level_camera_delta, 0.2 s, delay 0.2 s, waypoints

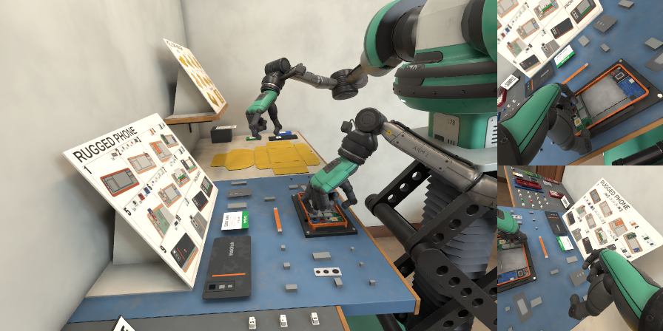R 43 180 775, 11 99 -11, -74 0 -67, 36, tips 15 12 112, 15 82 113, 7 44 74, -10 40 66, -22 39 59. L 167 320 561, 14 99 0, 99 -14 0, 36, tips 15 -12 111, 15 -82 113, 6 -44 74, -9 -40 66, -21 -39 60. Base. Camera 349, -3 32 95, 100 8 0

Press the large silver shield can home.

R499501500500500500501t500501500i500500501m500500500r500500500l500500500 L500510500500500500499t500501501i500500500m500500500r500500499l500500500 B500500500
